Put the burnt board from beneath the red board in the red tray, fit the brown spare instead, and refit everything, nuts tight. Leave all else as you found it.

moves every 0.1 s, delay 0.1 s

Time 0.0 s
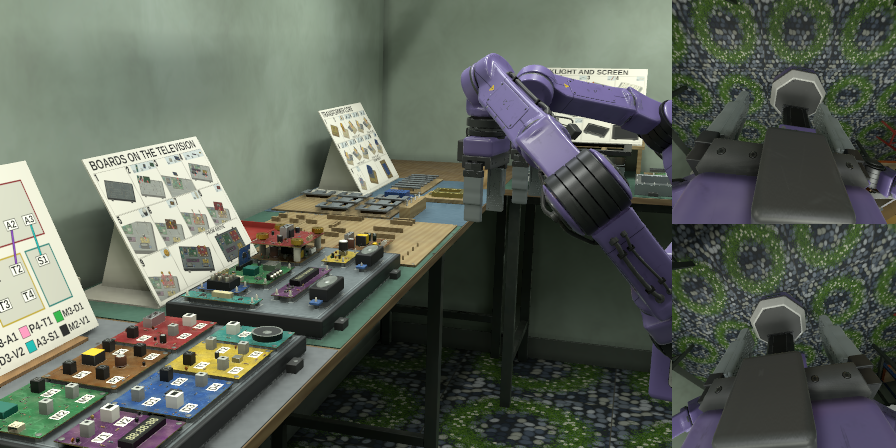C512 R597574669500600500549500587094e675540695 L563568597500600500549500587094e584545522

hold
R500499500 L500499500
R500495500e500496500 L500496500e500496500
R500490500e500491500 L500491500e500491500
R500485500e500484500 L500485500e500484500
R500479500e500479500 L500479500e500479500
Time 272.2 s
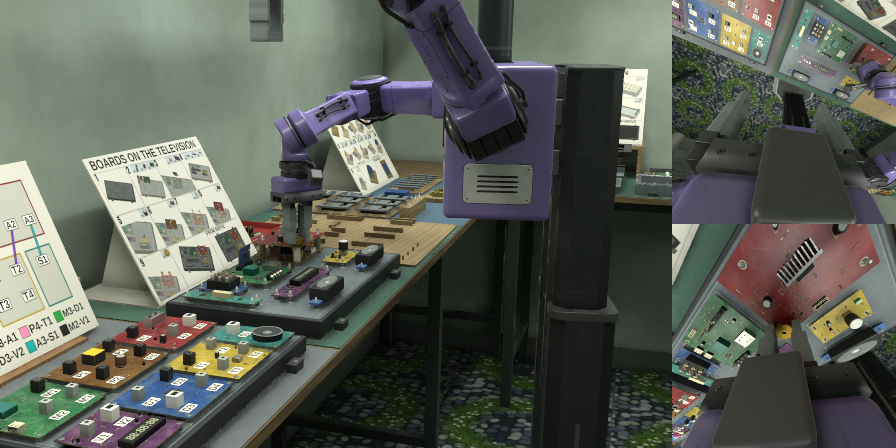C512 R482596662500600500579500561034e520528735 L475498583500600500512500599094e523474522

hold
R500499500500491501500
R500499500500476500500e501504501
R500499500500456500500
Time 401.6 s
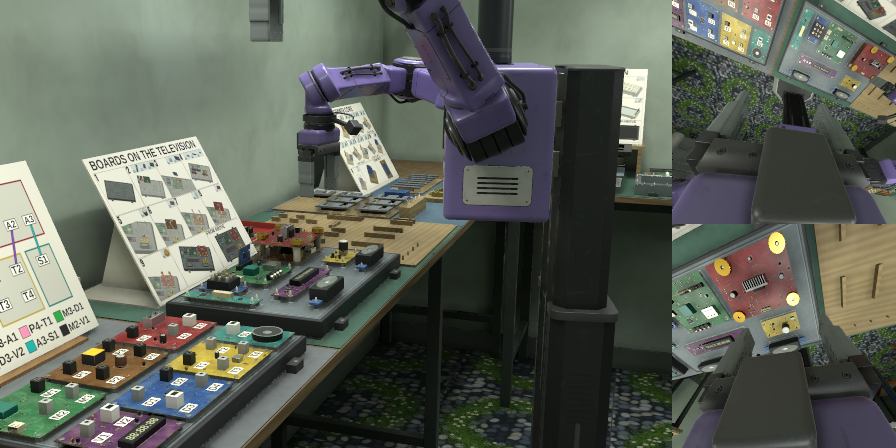C512 R492573682500600500542500591094e543517750 L475497583500600500512500599094e523474523

hold
R501498499500498500500
hold
hold
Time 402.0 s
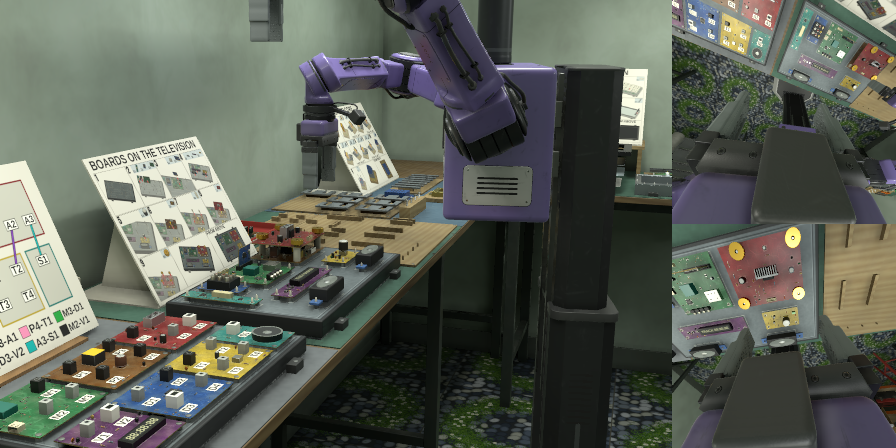C512 R492569680500600500532500595094e541515749 L475498583500600500512500599094e523474523

R500500500
hold
hold
hold
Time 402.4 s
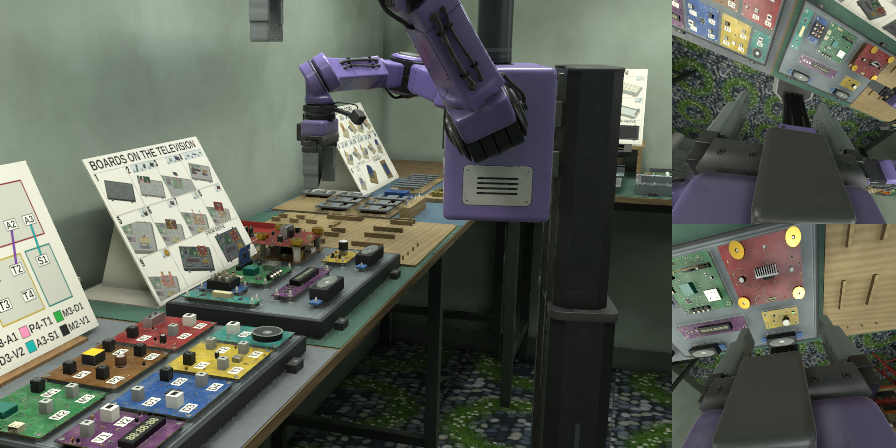C512 R492569680500600500532500595094e541515749 L475498583500600500512500599094e523474523

hold
hold
hold
hold
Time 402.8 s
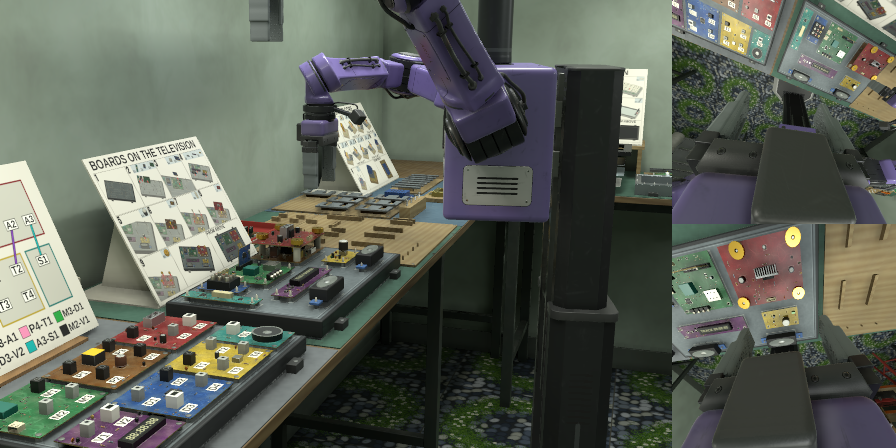C512 R492569680500600500532500595094e541515749 L475498583500600500512500599094e523474523

done
